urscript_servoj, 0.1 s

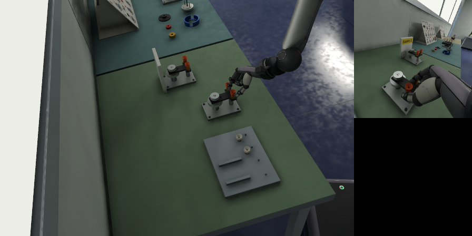R joints 133 39 35 126 43 61 -10, 533 -124 83, 52 37 -77, 58 -81 0, 14, tips 13 20 104, 13 57 106, 6 36 57, -8 34 52. Torso joints 670. Base. Camera 517 628 817, 19 -65 -74, -98 -12 -15
servoj([2.3166, 0.6775, 0.6069, 2.1943, 0.7562, 1.0647, -0.1670])
rq_move(212)
set_thumb([0.013, 0.020, 0.104])
set_index([0.013, 0.057, 0.106])
set_middle([0.006, 0.036, 0.057])
set_ring([-0.008, 0.034, 0.052])
set_torso([0.670])
set_base([0.000, 0.000, 0.0000])

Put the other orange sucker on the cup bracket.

servoj([2.3216, 0.6804, 0.6057, 2.1940, 0.7597, 1.0622, -0.1720])
rq_move(210)
set_index([0.013, 0.059, 0.106])
set_middle([0.006, 0.036, 0.059])
set_ring([-0.008, 0.034, 0.054])
